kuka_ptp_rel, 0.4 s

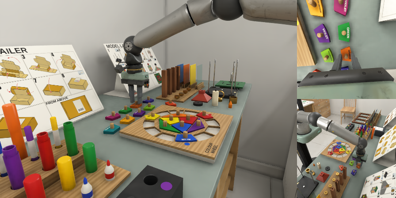R joints 26 72 39 53 -41 67 -83, 725 -124 808, 0 1 -100, 100 -1 0, 28. Torso joints 504. Base. Camera 284 486 1040, 50 -81 -29, -86 -52 -3

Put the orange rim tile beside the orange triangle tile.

PTP_REL {A1 0.00, A2 0.05, A3 -0.17, A4 0.04, A5 0.10, A6 -0.17, A7 -0.06}
